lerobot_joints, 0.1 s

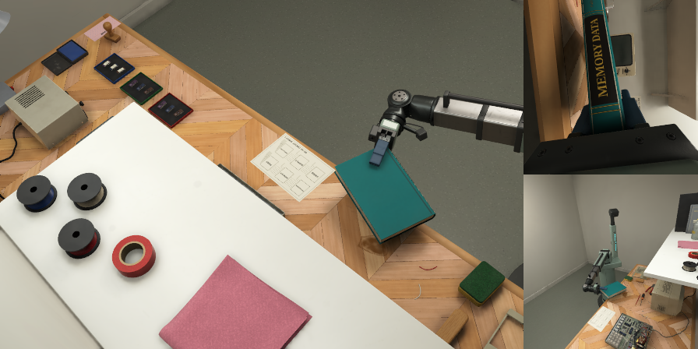R joints 29 82 78 100 86 -92 -14, 733 -130 89, 44 90 -7, -5 10 99, 36. Camera 891 733 1297, 10 -58 -81, -99 1 -13
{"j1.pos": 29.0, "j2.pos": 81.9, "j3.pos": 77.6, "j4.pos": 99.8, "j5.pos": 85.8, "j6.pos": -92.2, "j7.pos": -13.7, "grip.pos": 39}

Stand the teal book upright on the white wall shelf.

{"j1.pos": 28.8, "j2.pos": 82.3, "j3.pos": 77.4, "j4.pos": 99.5, "j5.pos": 86.7, "j6.pos": -92.2, "j7.pos": -13.4, "grip.pos": 1}
